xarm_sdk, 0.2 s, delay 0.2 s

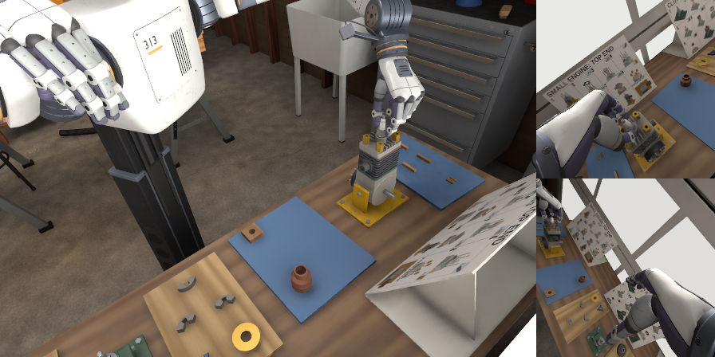R 292 -345 494, 0 0 -100, 100 0 0, 96, tips 15 -12 123, 21 106 124, 4 106 125, -13 107 122, -28 104 102. L 589 74 235, -15 -14 -98, -71 71 0, 13, tips 16 -27 125, 15 -67 125, 7 -43 69, -10 -40 61, -22 -40 55. Base. Camera 659 -577 668, -37 65 -67, 91 41 -10
right.set_servo_cartesian([292.4, -344.7, 494.3, 179.9, 0.0, 90.0])
right.set_gripper_position(850)
right.move_thumb(14.9, -12.0, 123.1)
right.move_index(21.1, 105.6, 124.2)
right.move_middle(3.9, 106.3, 125.3)
right.move_ring(-12.5, 106.7, 121.6)
right.move_little(-28.1, 104.4, 102.2)
left.set_servo_cartesian([588.8, 73.7, 235.0, 179.7, -11.9, -135.1])
left.set_gripper_position(114)
left.move_thumb(16.0, -27.0, 124.5)
left.move_index(15.4, -66.9, 125.4)
left.move_middle(6.7, -42.8, 68.8)
left.move_ring(-9.8, -39.9, 61.0)
left.move_little(-21.7, -40.2, 55.0)
base.move(0.0, 0.0, 0.0)

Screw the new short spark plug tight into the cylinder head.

right.set_servo_cartesian([292.3, -344.3, 494.5, 179.9, 0.0, 89.9])
left.set_servo_cartesian([587.6, 73.6, 234.6, 179.8, -11.8, -103.5])
left.set_gripper_position(120)
left.move_thumb(15.1, -26.1, 124.5)
left.move_index(15.3, -65.9, 125.4)
left.move_middle(6.6, -43.3, 72.9)
left.move_ring(-9.8, -40.0, 63.9)
left.move_little(-20.9, -38.4, 58.8)
base.move(0.0, 0.1, 0.0)
